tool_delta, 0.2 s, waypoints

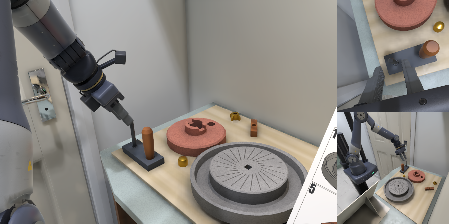R -137 361 701, 39 87 29, 59 0 -81, 32. Base. Camera 486, -3 45 89, 100 7 0

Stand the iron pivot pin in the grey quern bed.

R503500522500501500501 B500500500
